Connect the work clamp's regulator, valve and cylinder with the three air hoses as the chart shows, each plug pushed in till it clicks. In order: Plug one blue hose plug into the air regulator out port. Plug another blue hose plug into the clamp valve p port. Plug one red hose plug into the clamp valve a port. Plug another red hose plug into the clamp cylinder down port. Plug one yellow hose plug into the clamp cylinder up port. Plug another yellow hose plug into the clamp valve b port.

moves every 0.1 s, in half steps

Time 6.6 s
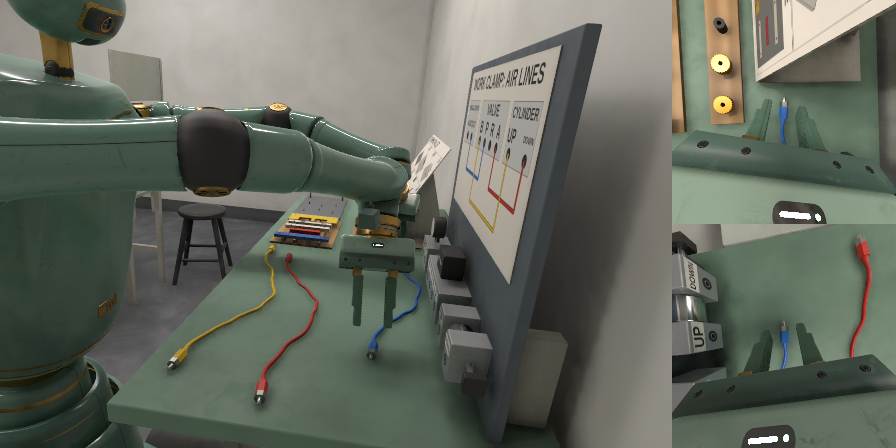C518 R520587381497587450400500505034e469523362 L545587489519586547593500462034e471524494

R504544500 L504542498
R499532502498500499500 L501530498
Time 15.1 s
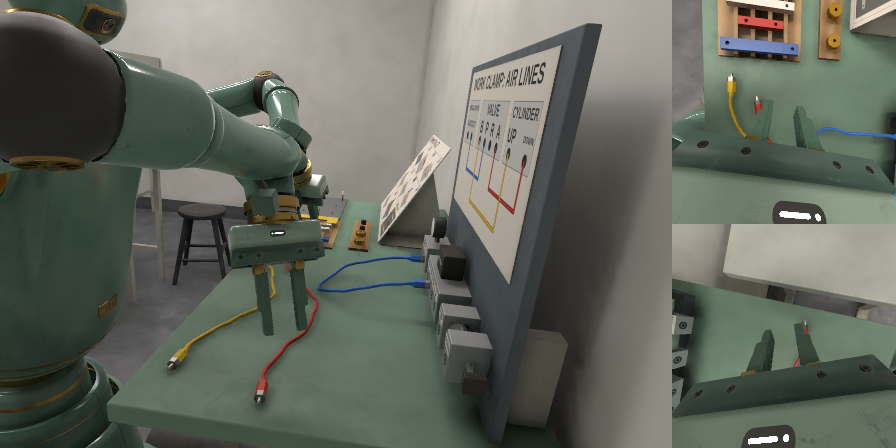C518 R489575357516587454403504475030e455508317 L489575466516588545596496473030e462506509

R446528494496546507500 L431528511505444507500
R466532499497536505500 L458532506506456506500
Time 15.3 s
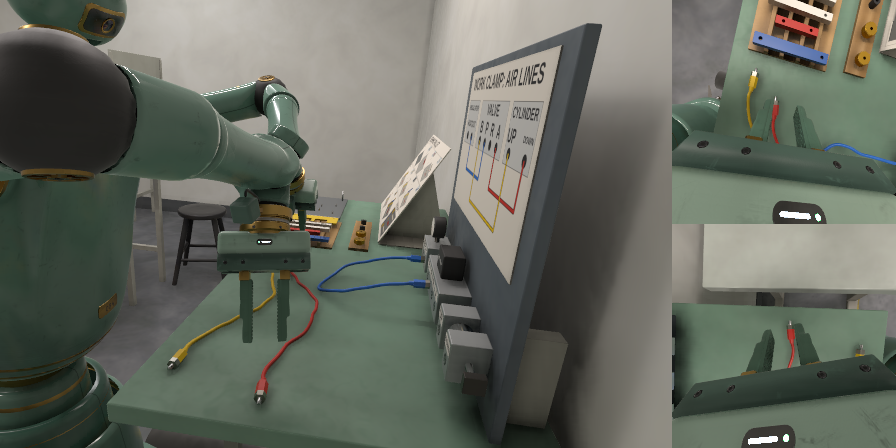C518 R484579357506587451400502491030e456510318 L483578467505587549600499492030e463508508

R481532501498524503500 L477532503504472505500
R490520501 L488520500501486503500
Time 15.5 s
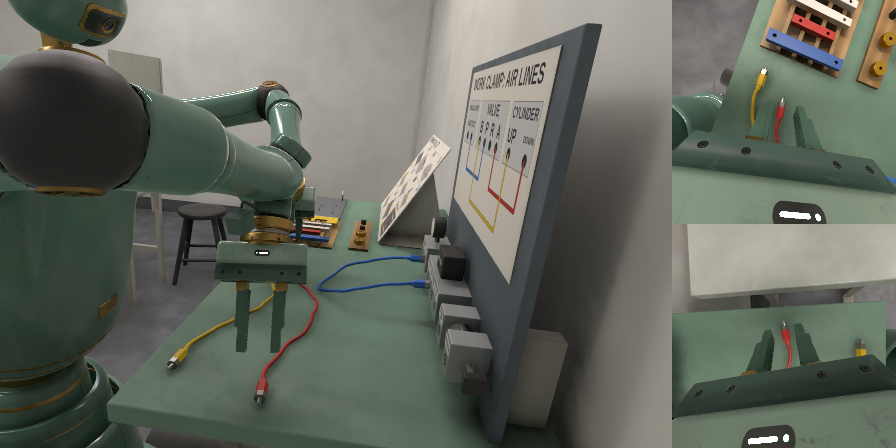C518 R482582357502587450400501498030e458512319 L481582467499586550600500501030e465511507

R497506501499504502500
hold
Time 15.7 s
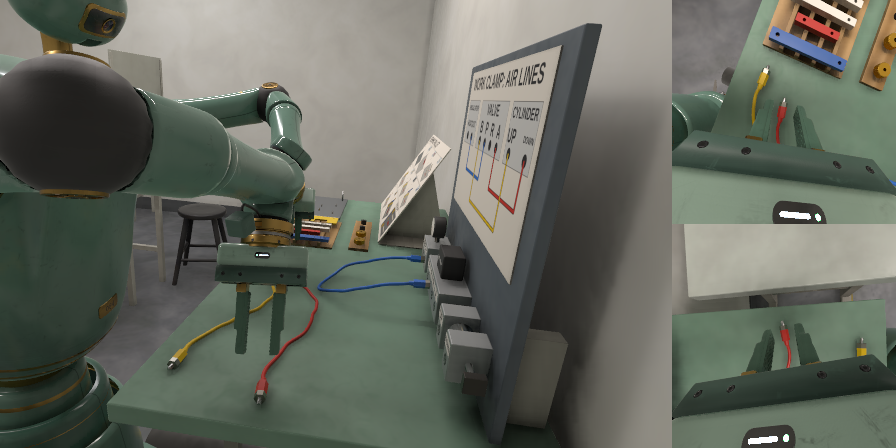C518 R482582357501586450400500499030e458513319 L481582467499586550600500502030e465512507

hold
hold
hold
